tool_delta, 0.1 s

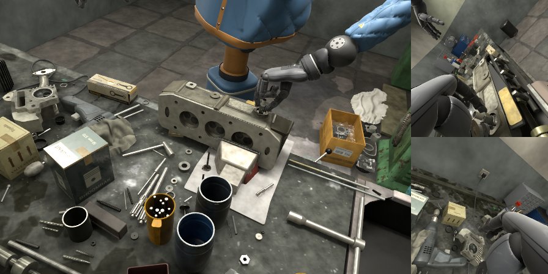R -236 280 800, 0 100 0, -87 0 -49, 96, tips 17 -13 122, 29 106 123, 6 107 125, -18 107 121. L 201 462 647, -24 95 -20, 94 17 -31, 5, tips 16 -33 123, 25 -63 126, 6 -45 63, -14 -43 56. Camera 647, 6 68 73, 100 -9 0

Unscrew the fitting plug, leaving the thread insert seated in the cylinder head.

R500500500 L501498501507503524503t500502500i500499499m500500500r500500500
